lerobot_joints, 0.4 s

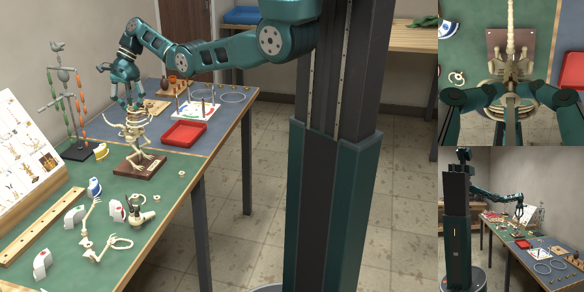R joints 86 64 41 41 -99 102, 188 -582 1023, 0 0 -100, -100 -1 0, 19, tips 0 -16 152, 14 8 152, -17 10 152. Torso joints 705. Base. Camera 753 608 1592, -53 -68 -50, -77 63 -4
{"j1.pos": 86.3, "j2.pos": 63.7, "j3.pos": 41.4, "j4.pos": 40.6, "j5.pos": -99.5, "j6.pos": 102.2, "grip.pos": 13, "thumb_x.pos": 0.0, "thumb_y.pos": -16.5, "thumb_z.pos": 151.6, "index_x.pos": 13.9, "index_y.pos": 8.1, "index_z.pos": 151.7, "middle_x.pos": -17.5, "middle_y.pos": 10.1, "middle_z.pos": 152.2, "t1.pos": 704.9, "forward.pos": 0.0, "left.pos": 0.0, "turn_left.pos": 0.0}

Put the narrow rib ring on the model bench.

{"j1.pos": 86.4, "j2.pos": 63.7, "j3.pos": 42.5, "j4.pos": 40.7, "j5.pos": -100.3, "j6.pos": 102.9, "grip.pos": 2, "thumb_x.pos": 0.0, "thumb_y.pos": -4.3, "thumb_z.pos": 145.5, "index_x.pos": -2.2, "index_y.pos": -1.1, "index_z.pos": 141.7, "middle_x.pos": 1.6, "middle_y.pos": -1.0, "middle_z.pos": 141.0, "t1.pos": 705.0, "forward.pos": 0.0, "left.pos": 0.0, "turn_left.pos": 0.0}
